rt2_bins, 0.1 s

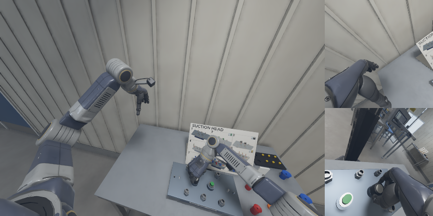R 451 -82 115, -1 0 -100, -75 67 1, 17, tips 15 25 124, 14 70 125, 6 44 71, -10 40 63, -21 39 57. L 563 243 467, 0 0 -100, -100 0 0, 96, tips 15 12 123, 21 -106 124, 4 -106 125, -13 -107 122, -28 -104 102. Base. Camera 121 23 767, 82 21 -54, 25 -97 0

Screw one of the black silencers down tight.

0 128 128 128 127 128 93 250 128 128 128 128 128 128 128 128 128 128 128 128 128 128 128 128 128 128 128 128 128 0 128 128 128 128 128 128 128 128 128 128 128 128 128 128 128 128 128 128
